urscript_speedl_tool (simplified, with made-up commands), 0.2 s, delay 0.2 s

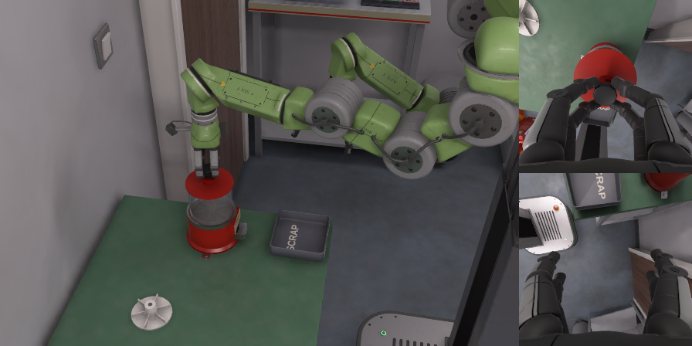R 159 1018 1337, -20 97 -11, -93 -16 33, 126, tips 18 -74 147, 18 74 147, -18 74 147, -18 -74 147. L -133 984 1175, 0 100 0, -1 0 100, 15, tips 19 15 146, 18 -16 147, -18 -14 146, -18 13 146. Base. Camera 1212, -1 65 76, 100 1 0

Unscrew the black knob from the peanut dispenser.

right: speedl(in_tool([-0.002, 0.000, 0.000, 0.00, 0.00, 0.00]), a=5)
right: rq_move(0)
right: set_thumb([0.000, 0.000, 0.000])
right: set_index([0.000, 0.000, 0.000])
right: set_middle([0.000, 0.000, 0.000])
right: set_ring([0.000, 0.000, 0.000])
left: speedl(in_tool([0.004, -0.001, -0.002, 0.00, 0.00, 0.20]), a=5)
left: rq_move(203)
left: set_thumb([0.000, 0.026, 0.001])
left: set_index([0.000, -0.028, 0.002])
left: set_middle([0.000, -0.036, 0.001])
left: set_ring([0.000, 0.036, 0.001])
set_base([0.000, 0.000, 0.00])
